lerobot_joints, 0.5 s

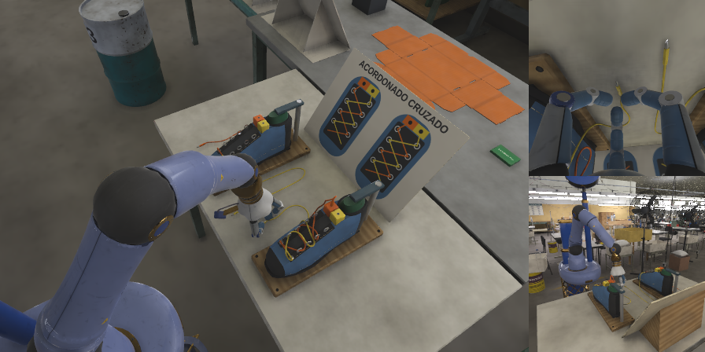R joints 2 31 27 110 -33 35 -3, 521 144 27, 21 -1 -98, 64 76 13, 15, tips 0 -15 133, 13 7 133, -13 8 133. Torso joints 452. Base. Camera 279 -277 856, 31 53 -79, 86 -50 0
{"j1.pos": 1.7, "j2.pos": 31.2, "j3.pos": 26.6, "j4.pos": 109.8, "j5.pos": -32.8, "j6.pos": 34.9, "j7.pos": -3.0, "grip.pos": 10, "thumb_x.pos": 0.0, "thumb_y.pos": -15.5, "thumb_z.pos": 132.7, "index_x.pos": 13.4, "index_y.pos": 7.3, "index_z.pos": 132.9, "middle_x.pos": -13.0, "middle_y.pos": 7.5, "middle_z.pos": 132.6, "t1.pos": 452.5, "forward.pos": 0.0, "left.pos": 0.0, "turn_left.pos": 0.0}

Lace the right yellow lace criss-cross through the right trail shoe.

{"j1.pos": 3.0, "j2.pos": 38.9, "j3.pos": 27.1, "j4.pos": 95.5, "j5.pos": -21.8, "j6.pos": 50.8, "j7.pos": 0.2, "grip.pos": 10, "thumb_x.pos": 0.0, "thumb_y.pos": -15.6, "thumb_z.pos": 132.7, "index_x.pos": 14.0, "index_y.pos": 8.1, "index_z.pos": 132.8, "middle_x.pos": -13.1, "middle_y.pos": 7.2, "middle_z.pos": 132.6, "t1.pos": 452.5, "forward.pos": 0.0, "left.pos": 0.1, "turn_left.pos": 0.0}
